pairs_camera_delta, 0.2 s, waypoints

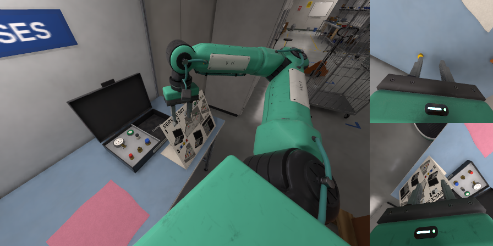R -13 -27 475, 0 73 68, -94 24 -26, 48. L -806 425 339, -1 73 68, -12 68 -73, 43. Base. Head -40 43. Camera 666, 0 -73 -68

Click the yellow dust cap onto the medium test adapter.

R: position x=+0 y=+0 z=+0 | L: position x=+0 y=+0 z=+0 rotation rx=+0.0 ry=-0.1 rz=+0.0 | base forward=+4 left=+21 turn_left=-2.4
